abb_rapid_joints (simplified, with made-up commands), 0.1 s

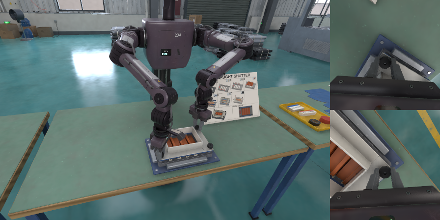R joints 89 16 -117 52 -67 16 -103, 616 -175 875, 0 0 -100, 79 -61 0, 26. L joints 89 21 -110 91 -70 -1 98, 469 69 873, 0 1 -100, 88 47 0, 26. Torso joints 769. Base. Camera 1129 -312 1449, -81 23 -54, 26 97 3
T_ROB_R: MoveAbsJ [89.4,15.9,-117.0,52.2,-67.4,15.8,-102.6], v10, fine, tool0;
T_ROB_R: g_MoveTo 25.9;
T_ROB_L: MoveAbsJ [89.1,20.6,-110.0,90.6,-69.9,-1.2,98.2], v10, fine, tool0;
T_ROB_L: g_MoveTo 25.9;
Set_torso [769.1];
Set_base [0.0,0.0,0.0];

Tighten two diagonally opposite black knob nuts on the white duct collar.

T_ROB_R: MoveAbsJ [86.6,16.6,-110.5,50.2,-71.0,11.0,-79.2], v300, fine, tool0;
T_ROB_R: g_MoveTo 0.0;
T_ROB_L: MoveAbsJ [92.2,19.1,-114.5,90.9,-66.6,1.9,72.3], v200, fine, tool0;
T_ROB_L: g_MoveTo 0.0;
Set_torso [770.2];
